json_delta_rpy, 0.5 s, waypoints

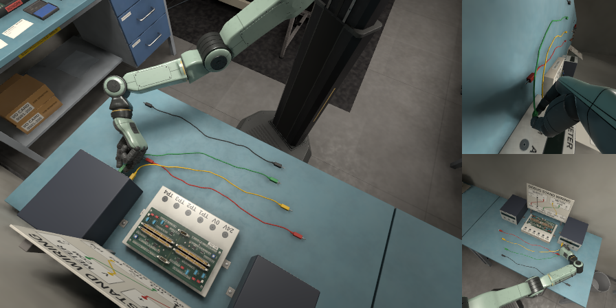R 849 59 49, 76 37 -53, -51 85 -12, 0, tips 21 43 148, 21 70 151, 8 54 78, -14 51 69. Base. Camera 716 510 816, -26 -36 -90, -86 51 4

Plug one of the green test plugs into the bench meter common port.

{"arm": {"position": {"x": 2.2, "y": 0.8, "z": 0.0}, "rotation": {"roll": 0.0, "pitch": 0.0, "yaw": -0.1}, "thumb": {"thumb_x": 1.2, "thumb_y": 18.3, "thumb_z": -6.7}, "index": {"index_x": 3.3, "index_y": -19.3, "index_z": -7.1}, "middle": {"middle_x": 0.0, "middle_y": 0.0, "middle_z": -1.2}, "ring": {"ring_x": 0.0, "ring_y": 1.0, "ring_z": -0.7}}}
